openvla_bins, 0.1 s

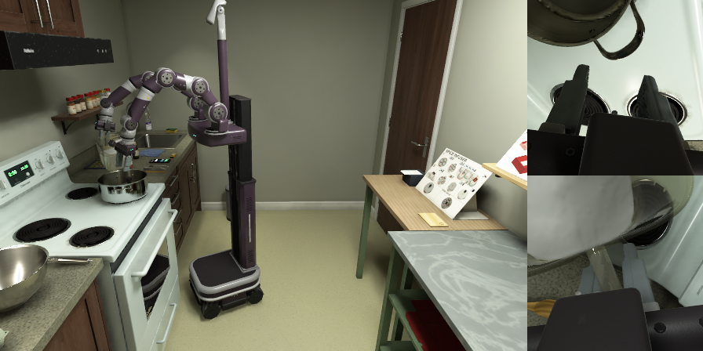R -901 -181 1844, -9 100 0, -74 -7 -67, 18. L -694 -44 1612, -27 91 31, 81 39 -45, 50. Base. Camera 808, 0 -94 -35

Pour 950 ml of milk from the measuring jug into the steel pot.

128 128 128 128 128 128 1 128 128 128 128 128 128 137 128 128 128
